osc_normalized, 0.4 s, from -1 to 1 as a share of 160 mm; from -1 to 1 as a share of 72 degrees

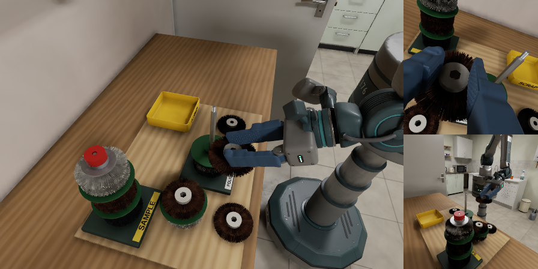R 571 315 1092, 87 -14 -47, -14 -99 2, 33. Camera 604 626 1443, 7 -67 -74, -99 -11 1

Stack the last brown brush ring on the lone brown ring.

[-0.108, 0.202, -0.521, 0.000, 0.000, 0.000, 0.39]
